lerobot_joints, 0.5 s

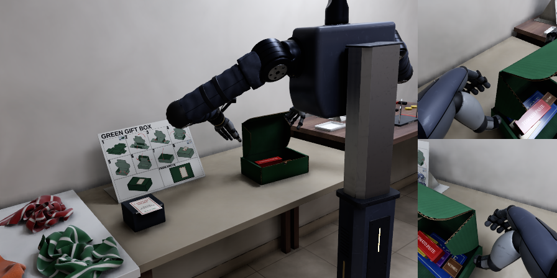R joints 53 54 -77 96 87 -28 21, 535 -149 186, -17 53 -83, 95 31 1, 61, tips 15 9 124, 21 85 125, 4 85 125, -12 85 121, -27 87 109. L joints 39 54 -61 102 72 -33 34, 516 145 184, -14 -55 -82, -97 24 0, 58, tips 15 -10 124, 21 -83 125, 4 -84 125, -13 -84 122, -27 -86 109. Torso joints 830. Base. Camera -951 813 658, 90 -33 -28, -36 -93 -7
{"right_j1.pos": 53.0, "right_j2.pos": 54.4, "right_j3.pos": -77.1, "right_j4.pos": 95.7, "right_j5.pos": 87.3, "right_j6.pos": -28.0, "right_j7.pos": 21.1, "right_grip.pos": 63, "right_thumb_x.pos": 14.8, "right_thumb_y.pos": 9.0, "right_thumb_z.pos": 124.3, "right_index_x.pos": 21.0, "right_index_y.pos": 84.7, "right_index_z.pos": 125.2, "right_middle_x.pos": 3.8, "right_middle_y.pos": 84.7, "right_middle_z.pos": 125.1, "right_ring_x.pos": -12.4, "right_ring_y.pos": 85.2, "right_ring_z.pos": 121.2, "right_little_x.pos": -27.0, "right_little_y.pos": 86.6, "right_little_z.pos": 109.4, "left_j1.pos": 38.8, "left_j2.pos": 54.3, "left_j3.pos": -61.5, "left_j4.pos": 101.8, "left_j5.pos": 71.5, "left_j6.pos": -32.6, "left_j7.pos": 33.5, "left_grip.pos": 61, "left_thumb_x.pos": 15.3, "left_thumb_y.pos": -9.9, "left_thumb_z.pos": 123.9, "left_index_x.pos": 20.9, "left_index_y.pos": -82.9, "left_index_z.pos": 125.2, "left_middle_x.pos": 3.7, "left_middle_y.pos": -83.6, "left_middle_z.pos": 125.0, "left_ring_x.pos": -12.7, "left_ring_y.pos": -83.6, "left_ring_z.pos": 121.6, "left_little_x.pos": -27.2, "left_little_y.pos": -85.9, "left_little_z.pos": 109.3, "t1.pos": 829.6, "forward.pos": 0.0, "left.pos": 0.0, "turn_left.pos": 0.0}

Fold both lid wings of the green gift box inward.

{"right_j1.pos": 36.0, "right_j2.pos": 55.9, "right_j3.pos": -62.5, "right_j4.pos": 114.1, "right_j5.pos": 29.0, "right_j6.pos": -36.8, "right_j7.pos": 77.2, "right_grip.pos": 75, "right_thumb_x.pos": 14.7, "right_thumb_y.pos": 2.6, "right_thumb_z.pos": 124.3, "right_index_x.pos": 21.1, "right_index_y.pos": 91.5, "right_index_z.pos": 125.2, "right_middle_x.pos": 3.8, "right_middle_y.pos": 91.5, "right_middle_z.pos": 125.1, "right_ring_x.pos": -12.4, "right_ring_y.pos": 92.0, "right_ring_z.pos": 121.2, "right_little_x.pos": -27.2, "right_little_y.pos": 93.7, "right_little_z.pos": 107.6, "left_j1.pos": 38.8, "left_j2.pos": 54.3, "left_j3.pos": -61.5, "left_j4.pos": 101.8, "left_j5.pos": 71.6, "left_j6.pos": -32.6, "left_j7.pos": 33.5, "left_grip.pos": 61, "left_thumb_x.pos": 15.3, "left_thumb_y.pos": -9.8, "left_thumb_z.pos": 123.9, "left_index_x.pos": 20.9, "left_index_y.pos": -82.8, "left_index_z.pos": 125.2, "left_middle_x.pos": 3.7, "left_middle_y.pos": -83.8, "left_middle_z.pos": 125.0, "left_ring_x.pos": -12.6, "left_ring_y.pos": -83.8, "left_ring_z.pos": 121.6, "left_little_x.pos": -27.2, "left_little_y.pos": -85.9, "left_little_z.pos": 109.4, "t1.pos": 829.7, "forward.pos": 0.0, "left.pos": 0.0, "turn_left.pos": 0.0}
